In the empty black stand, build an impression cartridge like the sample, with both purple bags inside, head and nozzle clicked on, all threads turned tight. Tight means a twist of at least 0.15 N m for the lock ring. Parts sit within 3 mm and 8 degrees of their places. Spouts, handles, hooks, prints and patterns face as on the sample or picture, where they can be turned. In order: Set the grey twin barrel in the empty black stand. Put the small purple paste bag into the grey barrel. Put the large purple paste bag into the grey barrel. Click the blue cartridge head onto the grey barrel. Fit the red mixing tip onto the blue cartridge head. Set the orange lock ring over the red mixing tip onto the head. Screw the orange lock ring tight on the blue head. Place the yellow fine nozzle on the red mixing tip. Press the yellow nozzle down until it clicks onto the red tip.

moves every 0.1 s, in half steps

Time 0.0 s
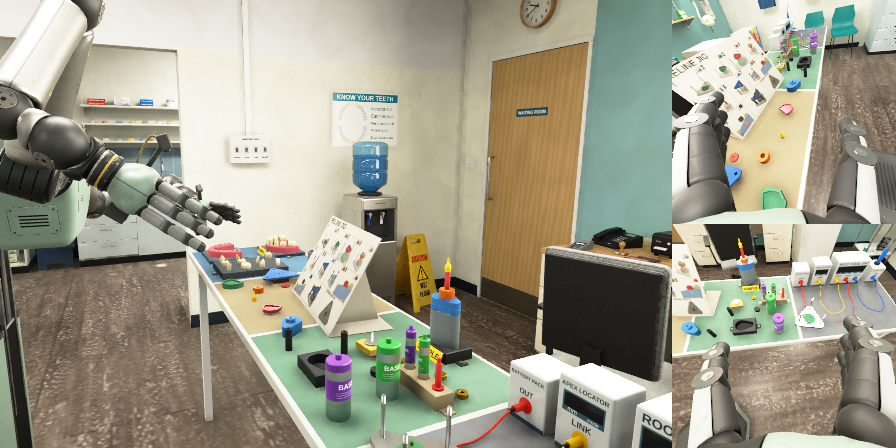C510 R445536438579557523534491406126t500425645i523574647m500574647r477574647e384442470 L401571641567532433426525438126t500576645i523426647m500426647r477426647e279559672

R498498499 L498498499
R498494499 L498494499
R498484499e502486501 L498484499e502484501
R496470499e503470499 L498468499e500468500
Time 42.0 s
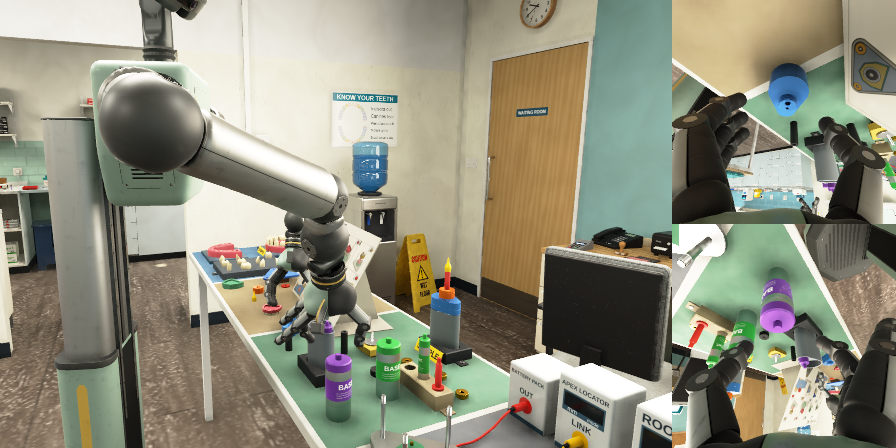C510 R499592458507590543401500516073t500454645i523601631m500545647r477602630e452498373 L468613566493591460599500483083t500551645i523450646m500450647r477450646e432514647

hold
R496498501
hold
R500508500t500504500m500497500
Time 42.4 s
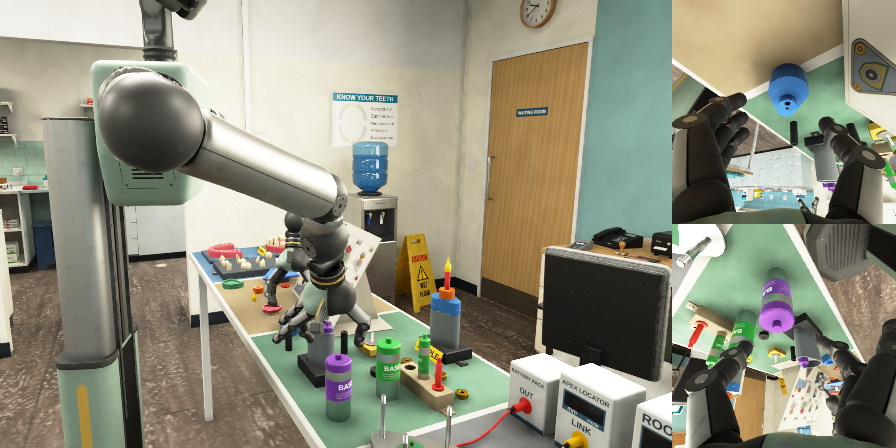C510 R499592458507590543401500516074t500453645i523603629m500545647r477602630e452498373 L468613566493591460599500483083t500551645i523450646m500450647r477450646e432514647

R504526501t500505500m500495500
R506540502t500505500
R504542501t500505500m500495500e521510512
R502534501t500505500m500495500e514508507
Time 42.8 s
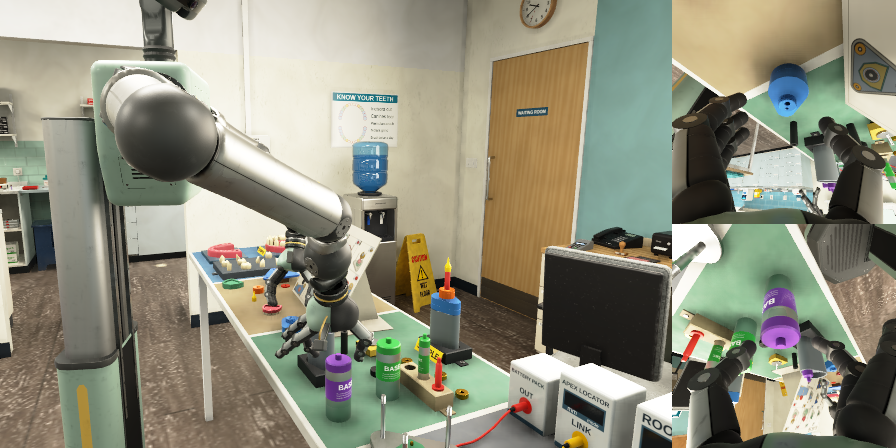C510 R500600458506590543401499516064t500458645i523603629m500540647r477602630e455500374 L468613566493591460599500483083t500551645i523450646m500450647r477450646e432514647

R500522500t500505500m500495500e509508505
R496512499t500505500m500495500
R497502501t500505500m500495500
Rt500505500m500495500
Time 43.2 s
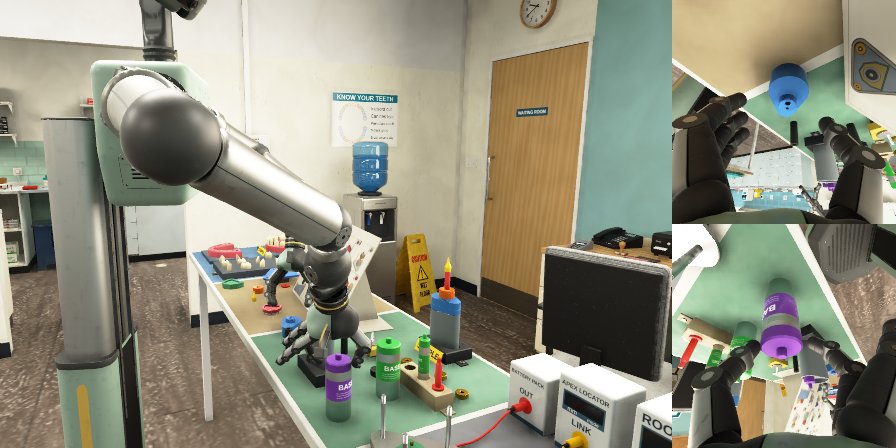C510 R500603458507590543401500516053t500463645i523603629m500534647r477602630e456501375 L468613566493591460599500483083t500551645i523450646m500450647r477450646e432514647

Rt500505500m500495500
Rt500499500m500495500
Rt500499500m500495500
Rm500495500
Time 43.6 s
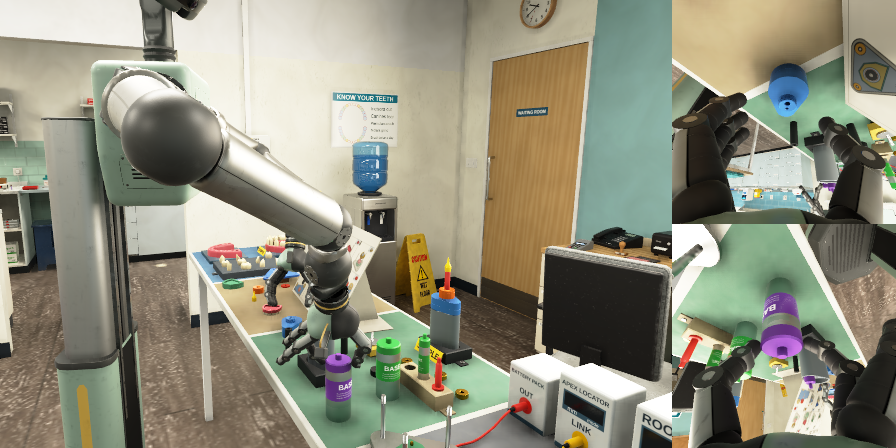C510 R500603459507590543401500516048t500464645i523603629m500529647r477602630e456501375 L468613566493591460599500483083t500551645i523450646m500450647r477450646e432514647

Rm500498500
Rt500506499i500498502m500493498r500499501
Rt500511498i500495504m500486496r500495504
Rt500515497i500494505m500480494r500494505
Ri500494505r500494505
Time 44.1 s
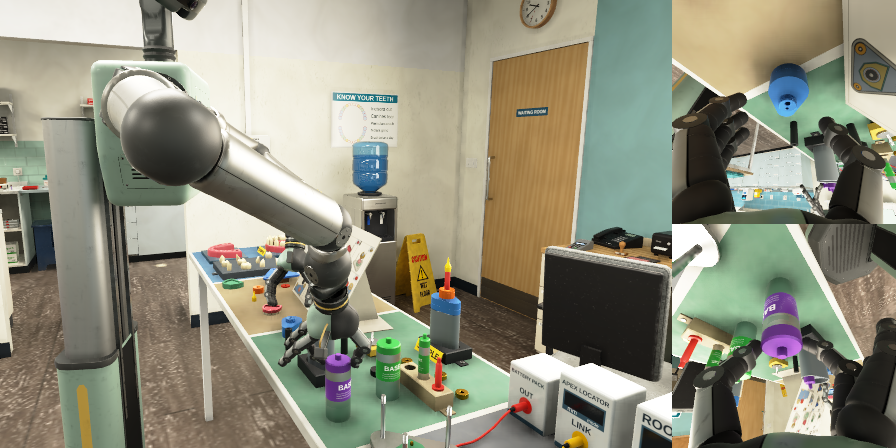C510 R500603459507590543401499516043t500466645i523598633m500527646r477598633e456501375 L468613566493591460599500483083t500551645i523450646m500450647r477450646e432514647

Rt500514497i500494505m500480494r500494505
R498486499i500494505r500494505
R497464501i500493505r500493505
R496438505501496498500i500493504
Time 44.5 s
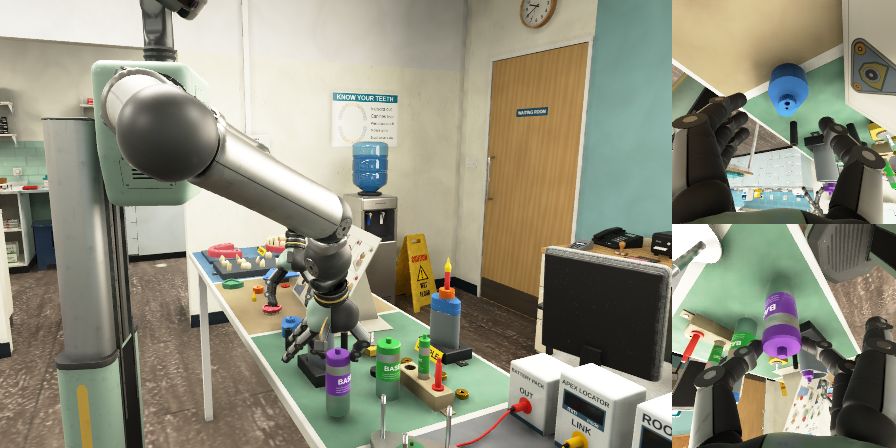C510 R500598459507590543401500516041t500467645i523591638m500526646r477591639e455500374 L468613566493591460599500483083t500551645i523450646m500450647r477450646e432514647

R492414510500494500500i500494504
R486406521500492500500i500493504r500497502
R482408534500490500500i500493504r500497502
R477414547500488500500i500496502
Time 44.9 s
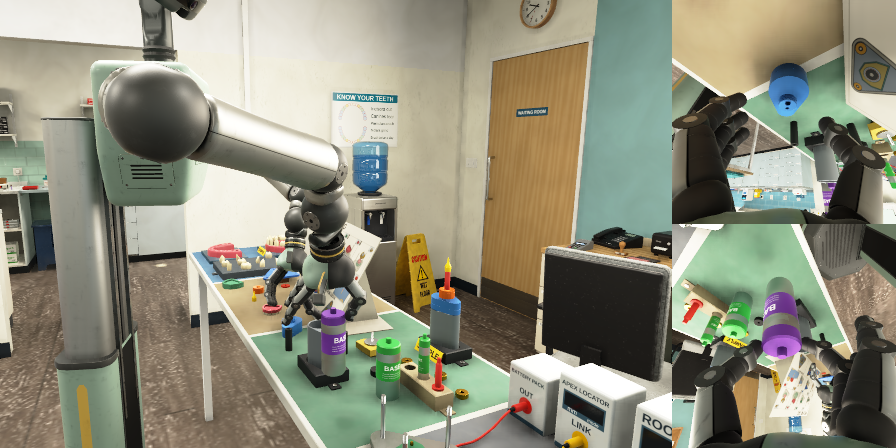C510 R497579464504590543400500510041t500467645i523583643m500526646r477587641e453495373 L468613566493591460599500483083t500551645i523450646m500450647r477450646e432514647

R473422558500486500500i500497501
R474436569500488500500e554488527
R475448578499488502500i500497501e571488540
R478460588500488500500i500497501e581494552
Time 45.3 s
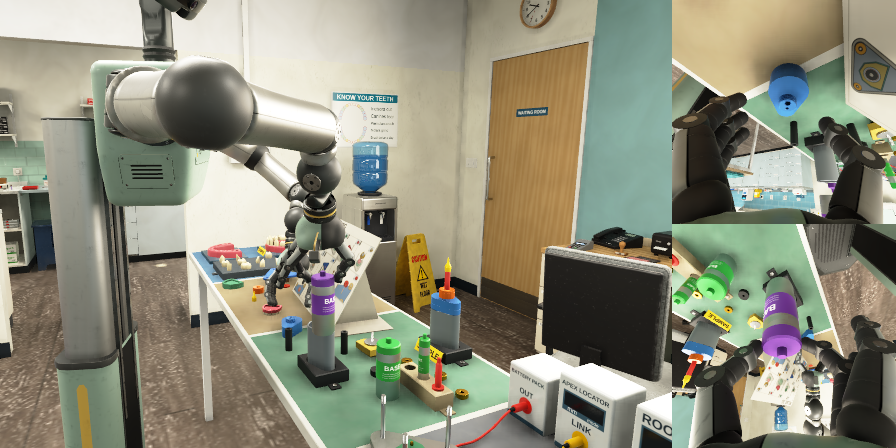C510 R492567479500590543400500500041t500467645i523580644m500526646r477586642e464492378 L468613566493591460599500483083t500551645i523450646m500450647r477450646e432514647

R482474593500488500500e588500565
R488492595502488501500e585508572
R494508595502488501500e582512580
R498522573500492500500
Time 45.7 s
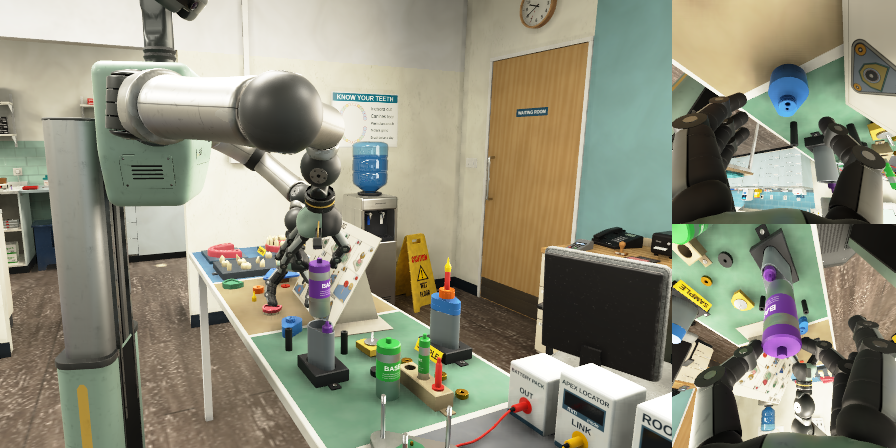C510 R490567499496590543400499491041t500467645i523578645m500526646r477586642e482494394 L468613566493591460599500483083t500551645i523450646m500450647r477450646e432514647

R499530546501494498500
R498526523
hold
hold
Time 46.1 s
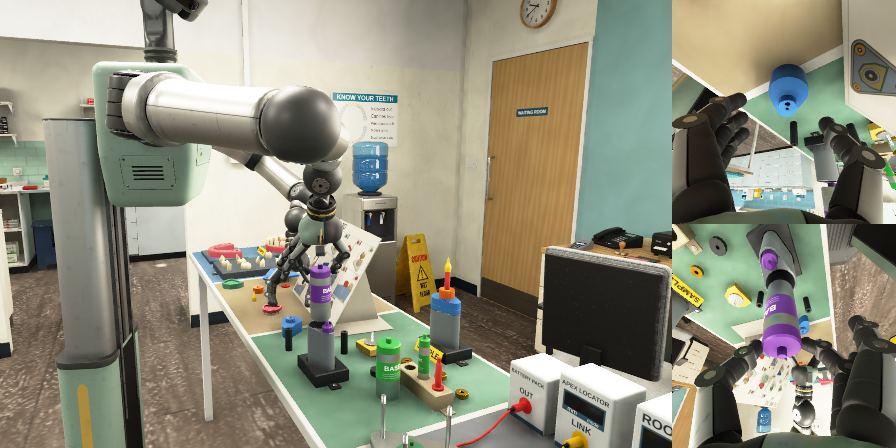C510 R490571504495590543401500490041t500467645i523578645m500526646r477586642e487497400 L468613566493591460599500483083t500551645i523450646m500450647r477450646e432515647

R497498497
hold
R498500499497500501500
R497504497494500500500
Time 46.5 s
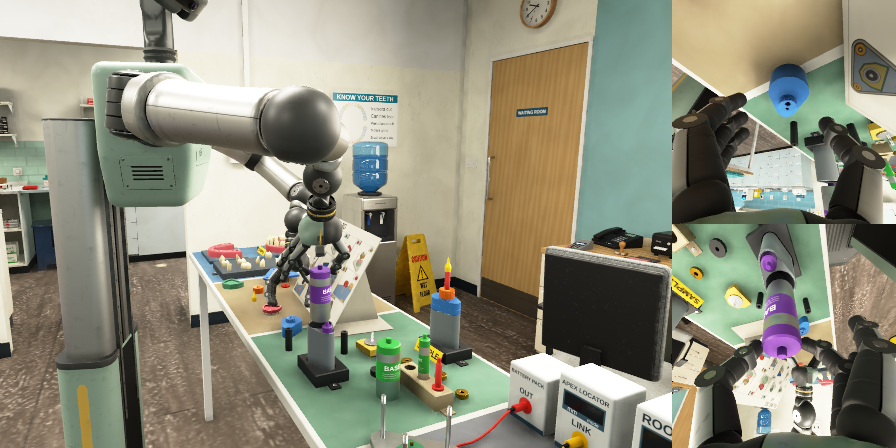C510 R490572504495591542401499490041t500467645i523578645m500526646r477586642e487497400 L468613566493591460599500483083t500551645i523450646m500450647r477450646e432515647

R495512496
R494518498498500499500
R497528497
R499540497
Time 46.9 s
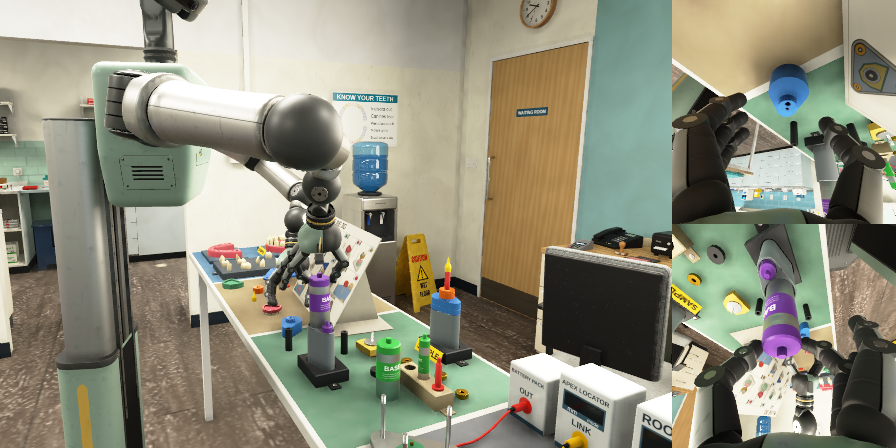C510 R490578504495591540401499490041t500467645i523578645m500526646r477586642e488499402 L468613566493591460599500483083t500551645i523450646m500450647r477450646e432515647

R499552497
R497562497
R496566499
R496564499
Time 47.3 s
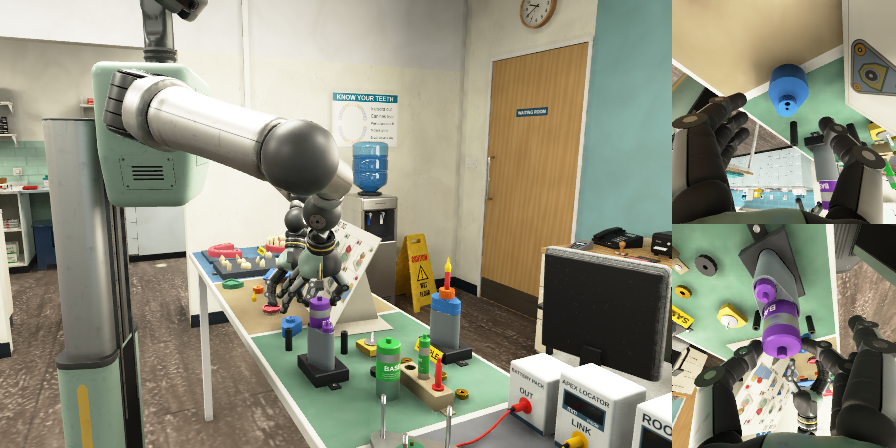C510 R490592504495591541401499490041t500467645i523578645m500526646r477586642e487507402 L468613566493591460599500483083t500551645i523450646m500450647r477450646e432515647

R497556497e495524507
R499542497
R498524499
R496508499
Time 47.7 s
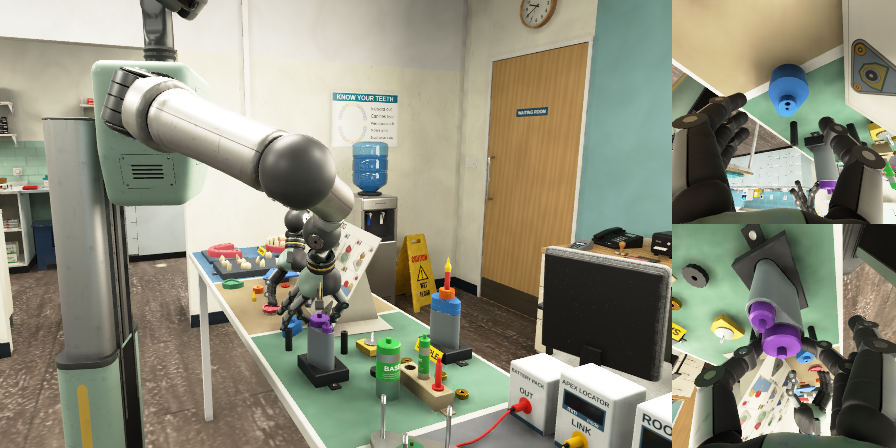C510 R490600504495591541401499490041t500467645i523578645m500526646r477586642e486512403 L468613566493591460599500483083t500551645i523450646m500450647r477450646e432514647

R497500497
hold
R499500497498500499500
hold
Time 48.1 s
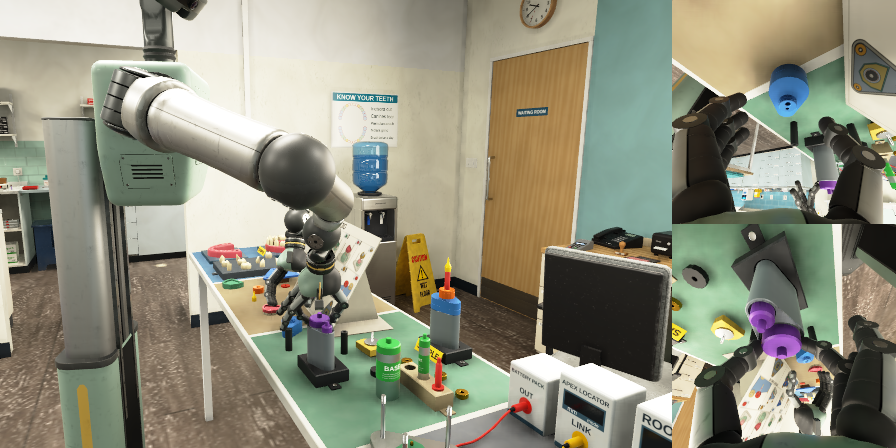C510 R490600504495591540401499490041t500467645i523578645m500526646r477586642e486512403 L468613566493591460599500483083t500551645i523450646m500450647r477450646e432514647

hold
R498502499t500507499m500491498 L499524496t500494500i500504500m500503500r500504500
Rt500499500m500499500 L502548494t500493500i500506500m500505500r500506500
Rm500501500 L501556496
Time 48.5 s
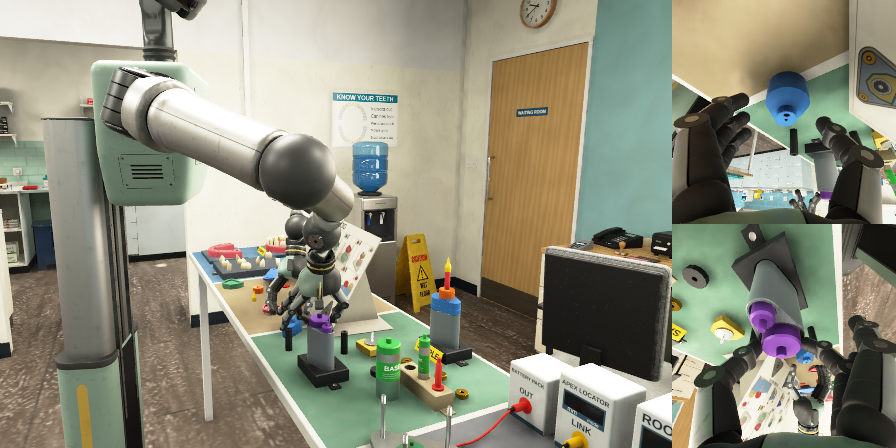C510 R490600504495591540400499490043t500465645i523578645m500526646r477586642e486512404 L469619565493591460599500483075t500546645i523454646m500453647r477454646e433517646

R498500499 L499550497t500498500i500506500m500505500r500506500
R496492499t500500499m500501501 L498538499i500505500m500505500r500506500
R496484499m500501501 L498524499t500499500i500505500m500505500
R498476499t500496500i500502499m500505500r500501499 L498510499t500498500i500505500m500505500r500505500
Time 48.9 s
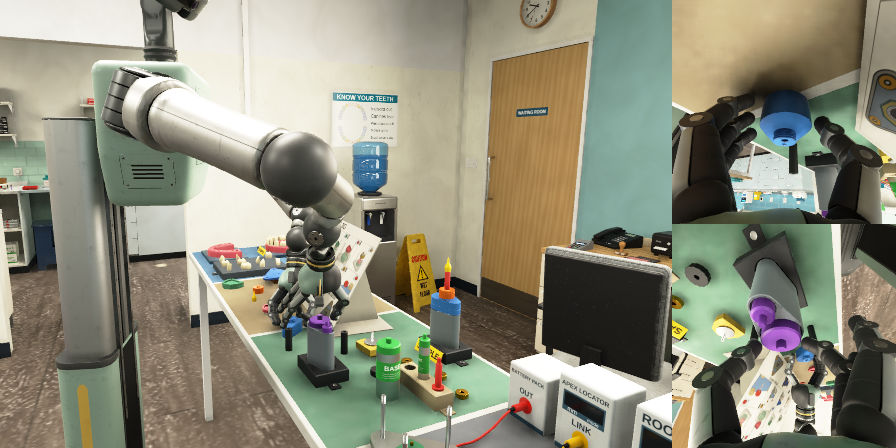C510 R490598504495592540401499490045t500465644i523578645m500528647r477586642e486511404 L469627565493591460599500483069t500545645i523459646m500459647r477460646e434521644

R498474499t500492500i500512494m500511500r500509494 Lt500495500i500505500m500505500r500505500
R498484499i500517491 Lt500495500i500505500m500505500r500505500
R498494499t500496500i500514492r500510493 Lt500495500m500505499r500505500
Rt500499500i500512491r500506495 Lt500495500i500505500m500505500r500505500
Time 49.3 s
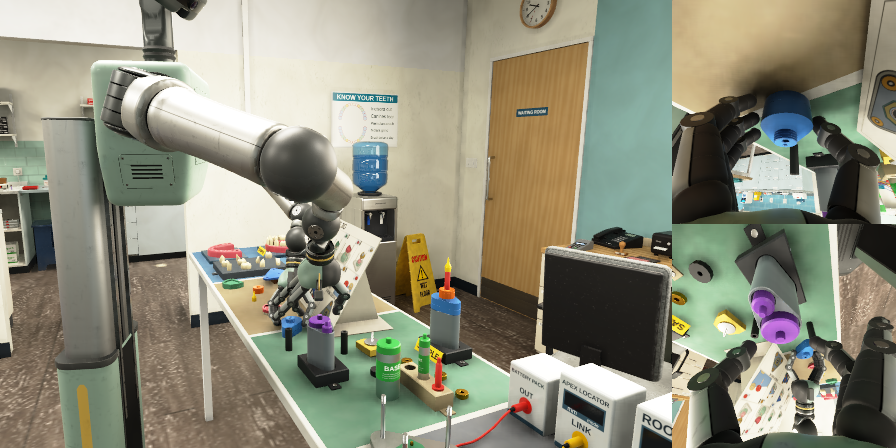C510 R490595504495592540401499490062t500458644i523595636m500538647r477595635e487510403 L468627565493591460599501483059t500541645i523461646m500464646r477465646e434521643

Ri500508493m500502500r500505496 Lt500495500m500505500r500505500
Ri500509492r500504497 Lt500495500m500505500r500505500
Lt500501500i500505500m500500501r500505500
Ri500507494r500504496 Lt500501500i500505501m500499500r500504500
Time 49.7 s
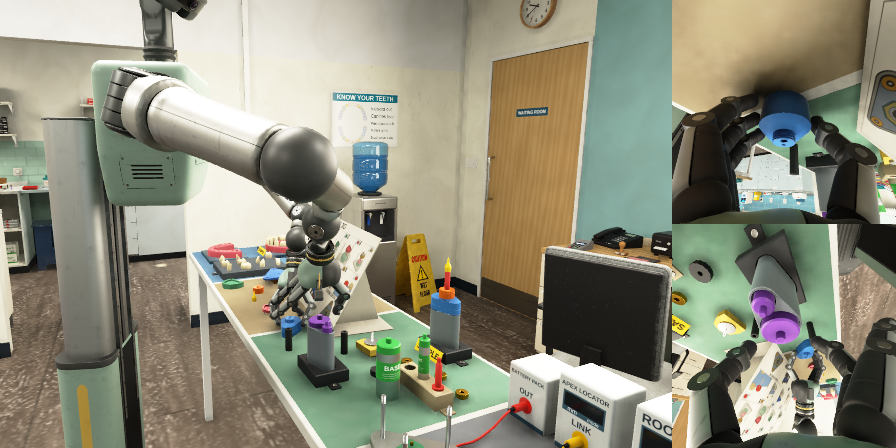C510 R490595504495592540401499490063t500458644i523599632m500539647r477598633e487510403 L468627565493591460599501483056t500539645i523463646m500465647r477471646e434521643

Ri500504496 Lr500505500
Ri500504497r500504496 Li500505500
Ri500501499r500504496 Li500505500r500499500
Rr500507494
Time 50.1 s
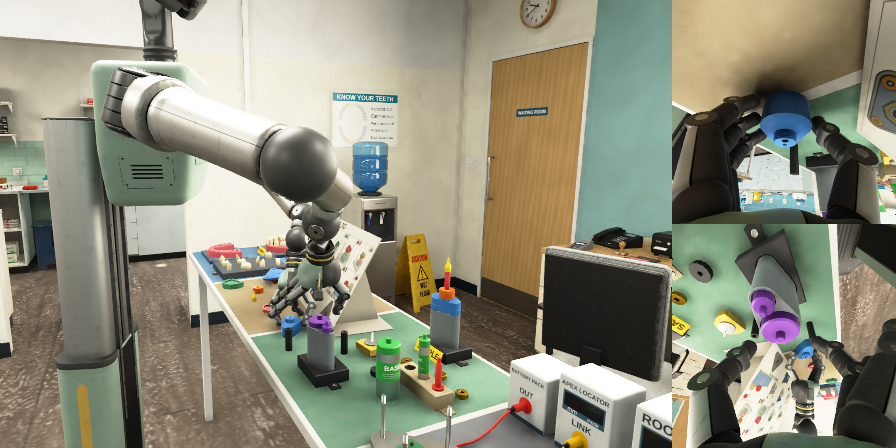C510 R490595504495592540401499490063t500458644i523603629m500539647r477598633e487510403 L468627565493591460599501483057t500540645i523465646m500465647r477472647e434521643

Li500505500r500499500
Rr500504496
hold
Li500505500
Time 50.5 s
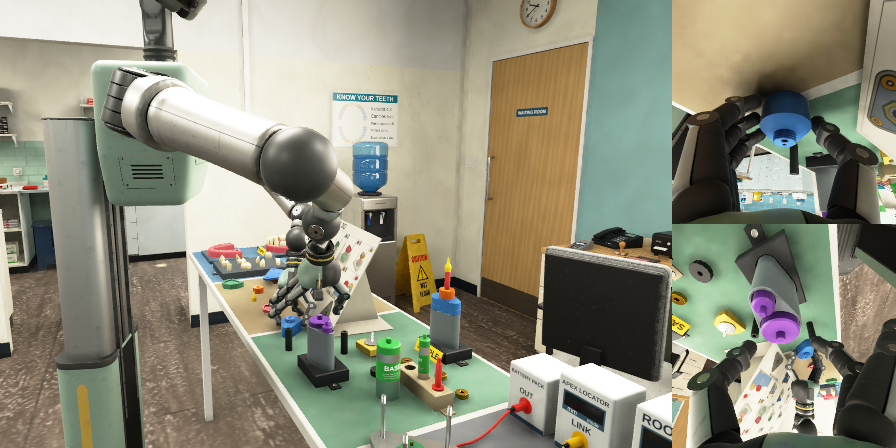C510 R490595504495592540401499490063t500458644i523603629m500539647r477600632e487510403 L468627565493591460599501483057t500540645i523467646m500465647r477471647e434521643

Rr500503497
Rr500504496
Rr500504496 Li500505500
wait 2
Li500504500
Li500504500
Rr500504496 Li500504500
Li500504500
Li500504500
Li500504500
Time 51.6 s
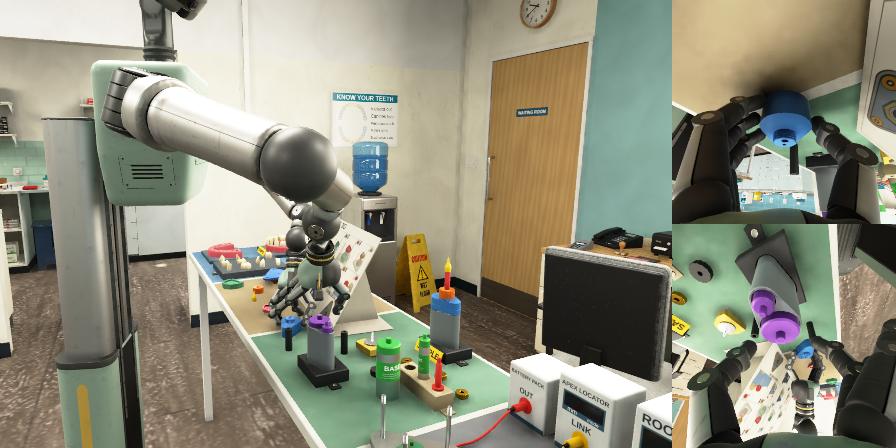C510 R490595504495592540401499490063t500458644i523603629m500539647r477598633e487510403 L468627565493591460599501483057t500540645i523472646m500465647r477471647e434521643

Rr500504496 Li500504500
hold
Lt500494500i500502500m500503500r500503500
Lt500483497i500507498m500508498r500508498
Rr500504496 Lt500474494i500513497m500514498r500513497
Lt500473492i500515496m500514497r500514496
Lt500473492i500516496m500516497r500516496
L498498499
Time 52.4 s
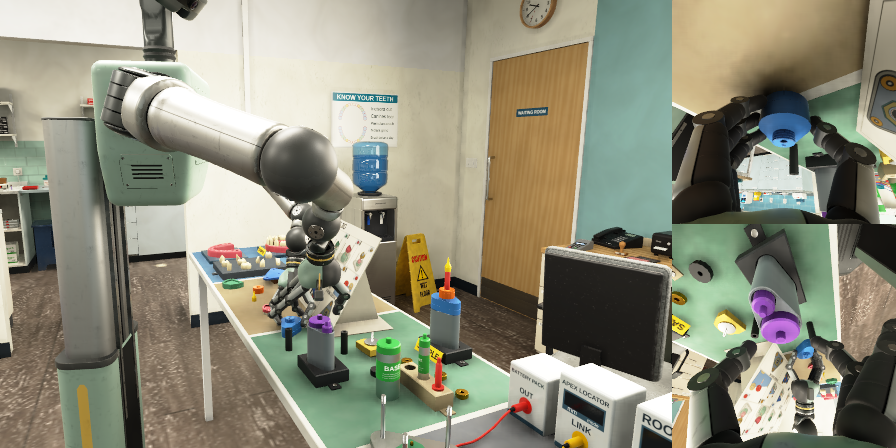C510 R490595504495592540401499490063t500458644i523603629m500539647r477598633e487510403 L469627565493591460599500483051t500536644i523473646m500467646r477473646e434522643

Rr500504496 L498494499
Rr500506494 L498490499
L498486499
L498484499
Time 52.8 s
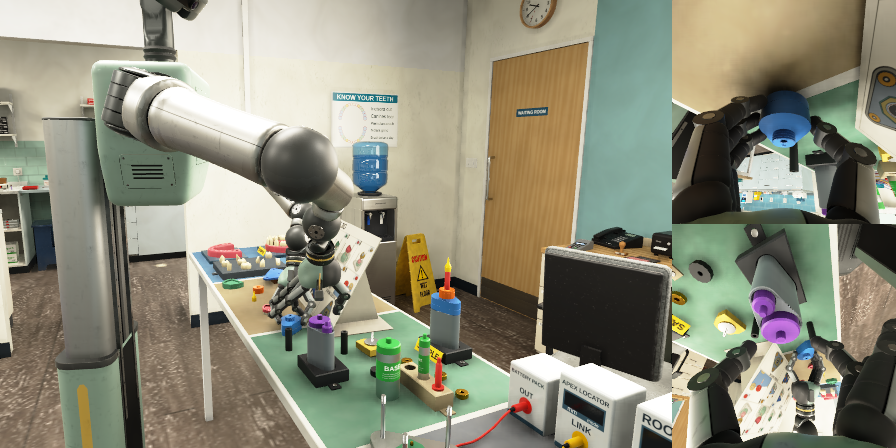C510 R490595504495592540401499490063t500458644i523603629m500539647r477599633e487510403 L468625565493591460599500483051t500536644i523473646m500467646r477473646e434521644

Rr500504496 L498480499
L498480499
L498480499
L498480499
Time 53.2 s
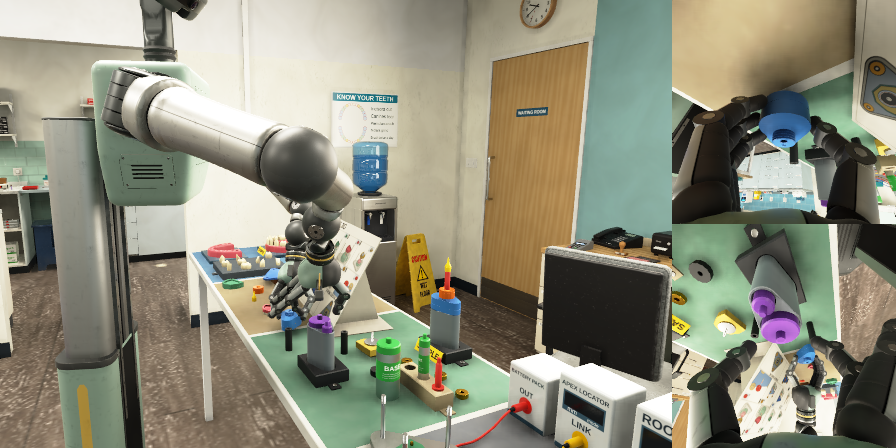C510 R490595504495592540401499490063t500458644i523603629m500539647r477599633e487509403 L468622566493591460599500483051t500536644i523473646m500467646r477473646e433519645

L499482497
Rr500504496 L499488497
L498494499
hold
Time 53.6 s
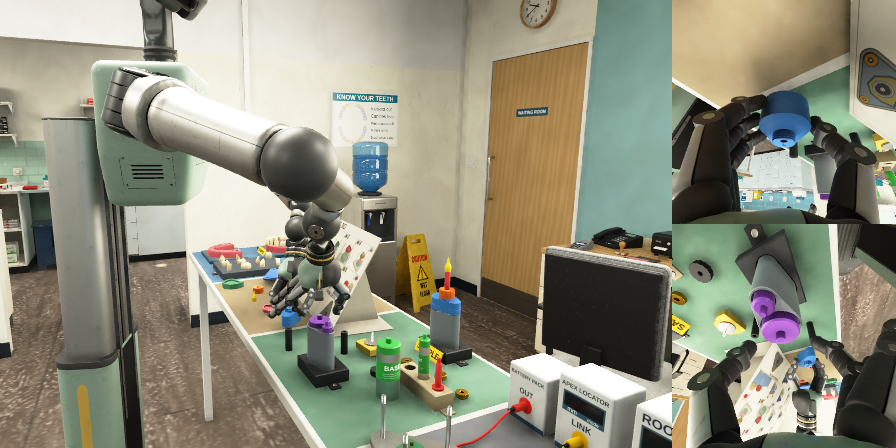C510 R490595504495592540401499490063t500458644i523603629m500539646r477598633e487509403 L469619565493591460599500483051t500536644i523473646m500467646r477473646e433518645

L498498499
Rr500504496
R507490492502502501500
R524478479502504501500
R544464465503510499500
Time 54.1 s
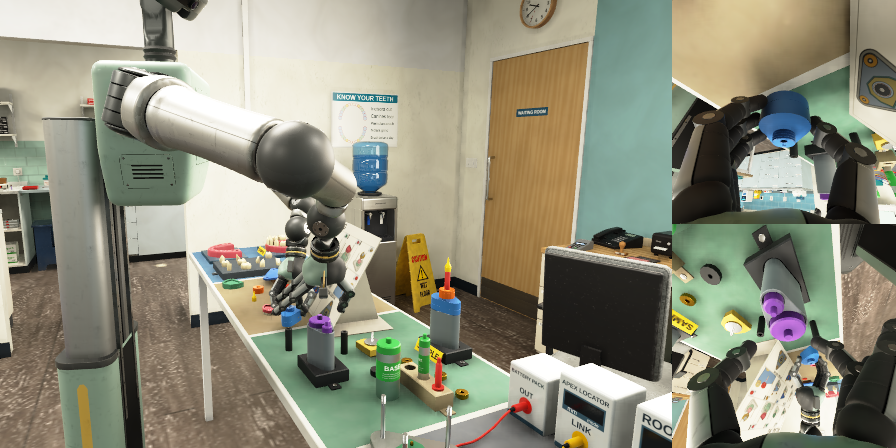C510 R494592501496591541400499492063t500458644i523603629m500539647r477598633e486508401 L469619565493591460599500483051t500536644i523473646m500467646r477473646e433518645

R558452455504518499500r500504496
R566446451506524500500
R569444448506526500500r500506494
R570444446505524498500
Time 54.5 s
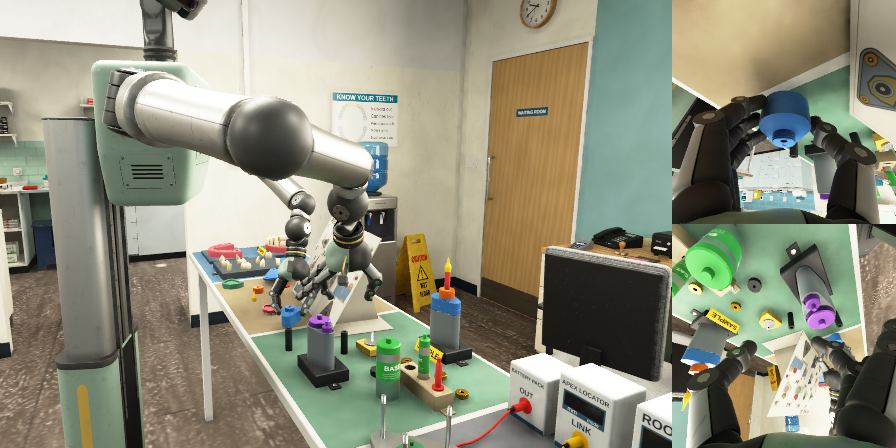C510 R509581490504589545400499510063t500458644i523603629m500539647r477598633e479501392 L469619565493591460599500483051t500536644i523473646m500467646r477473646e433518645

R567444447505524498500
R569442448507524498500r500504496
R568444450507524498500
R560450455504520499500e489472488
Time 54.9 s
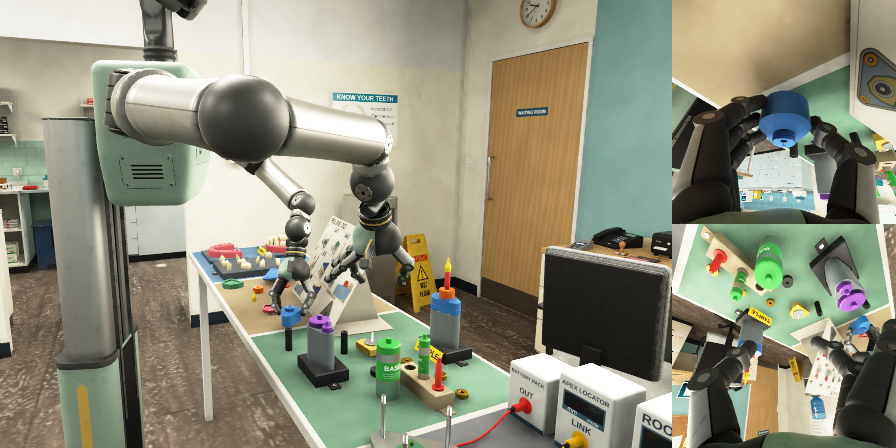C510 R524569479513587547404500527063t500458644i523603629m500539647r477599633e473496385 L469619565493591460599500483051t500536644i523473646m500467646r477473646e433518645

R546462465503514499500e498476495
R529474478e497488497
Rr500504496e500498500
R501496498
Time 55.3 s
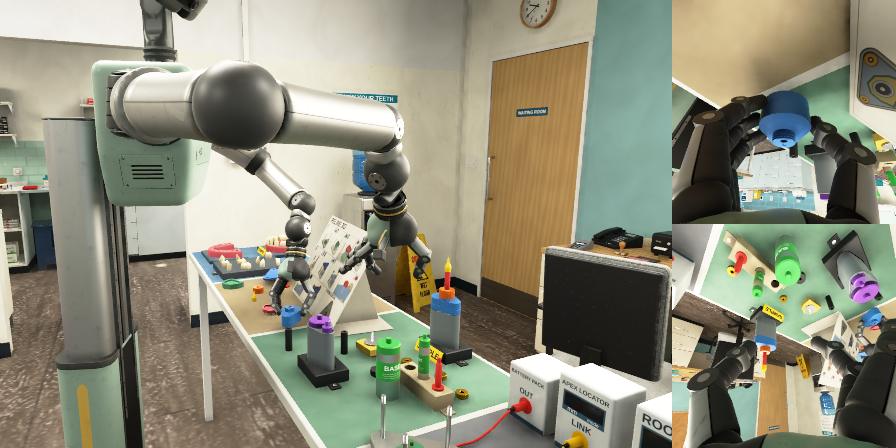C510 R530564475515587547405500531063t500458644i523603629m500539646r477598633e471492384 L469619565493591460599500483051t500536644i523473646m500467646r477473646e433518645

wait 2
Rr500504496 L498496499
L502490494500498500500e511492498
L507478486502492501500e518488498
L512462477502484501500e518486498
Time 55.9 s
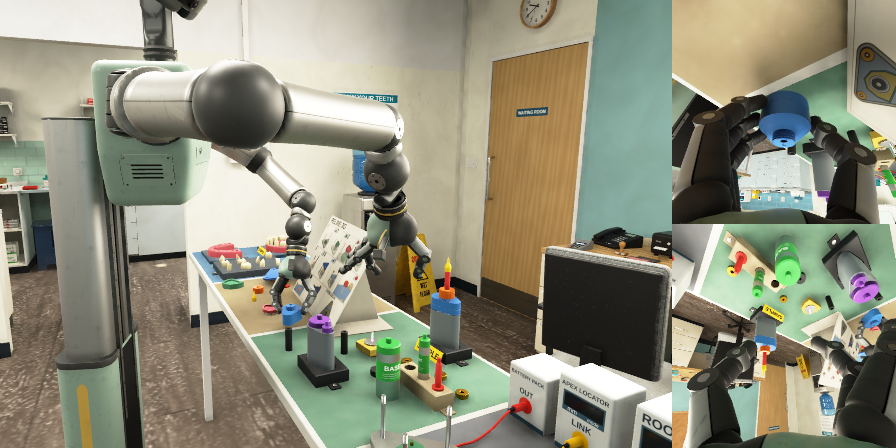C510 R530564475515587547405500531063t500458644i523603629m500539647r477598633e472492384 L469617564494591460599500486051t500536644i523473646m500467646r477473646e435516645

Rr500506494 L517448470502478501500e518486498
L516436465502474501500e522480497
Rr500504496 L515428463501472503500e527476497
Rr500504496 L513424462501470503500e529472495
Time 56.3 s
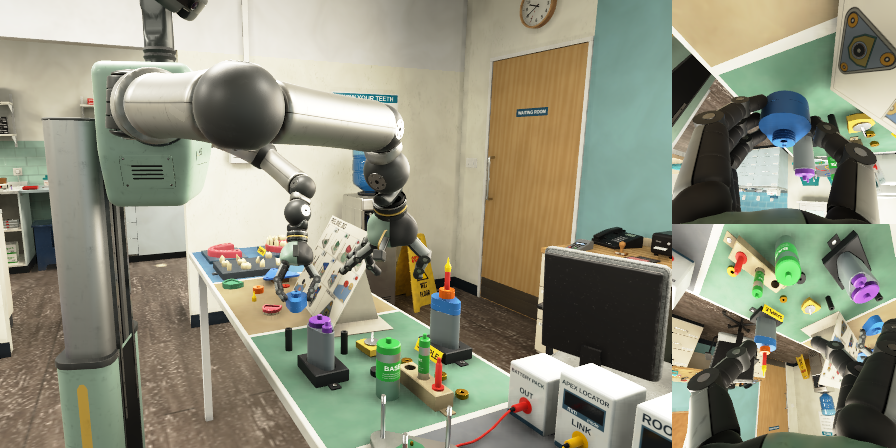C510 R530564475515587547405500531063t500458644i523603629m500539647r477599632e472493384 L474604557501592461600501505051t500536644i523473646m500467646r477473646e439512645

L508424465500468500500e525470496
Rr500504496 L504426470501468498500e523472495
L500432475499470497500e520470497
L497442480498472499500e521470495
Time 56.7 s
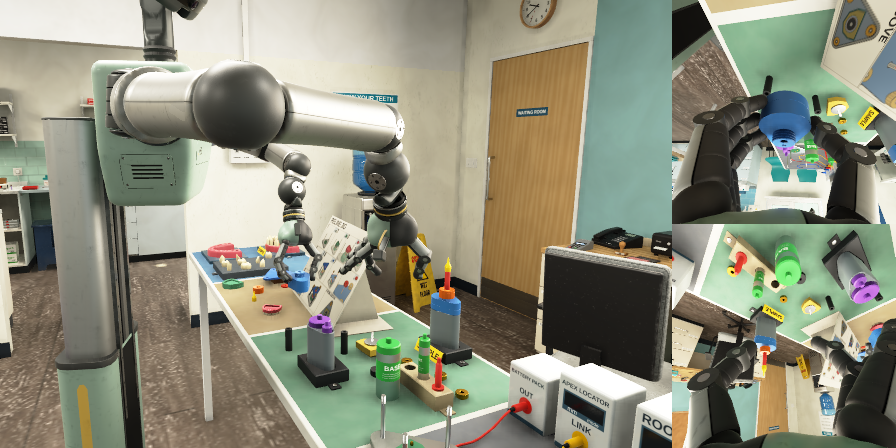C510 R530564475515587547405500531063t500458644i523603629m500539647r477598633e472492384 L476588550511592462596500528051t500536644i523473646m500467646r477473646e443506645

L495454483498478499500e516480497
Rr500504496 L496464488498484499500e511486498
L496478494498490499500e507486498
Le503494499
